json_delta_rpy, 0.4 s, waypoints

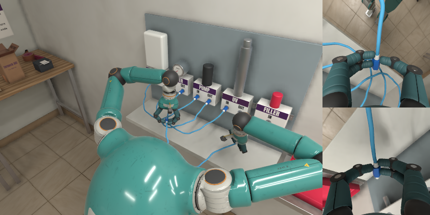R 453 -183 113, 41 8 -91, 59 74 33, 10, tips 0 -15 129, 12 10 130, -12 14 130. L 329 131 182, -13 3 -99, -58 80 11, 10, tips 0 15 130, 12 -9 131, -12 -13 131. Base. Camera -338 -351 902, 63 48 -60, 58 -82 -5

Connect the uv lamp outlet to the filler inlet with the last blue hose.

{"right": {"position": {"x": 16.0, "y": -23.0, "z": 21.7}, "rotation": {"roll": 1.2, "pitch": -0.7, "yaw": 12.3}, "grip": 0.00, "thumb": {"thumb_x": 0.0, "thumb_y": 12.3, "thumb_z": -7.3}, "index": {"index_x": 0.0, "index_y": -10.1, "index_z": -5.0}, "middle": {"middle_x": 0.0, "middle_y": -12.0, "middle_z": -6.0}}, "left": {"position": {"x": 26.7, "y": -96.8, "z": 16.1}, "rotation": {"roll": -5.1, "pitch": -3.3, "yaw": -13.2}, "grip": 0.00, "thumb": {"thumb_x": 0.0, "thumb_y": -13.2, "thumb_z": -7.5}, "index": {"index_x": 0.0, "index_y": 11.1, "index_z": -6.3}, "middle": {"middle_x": 0.0, "middle_y": 12.0, "middle_z": -6.0}}}
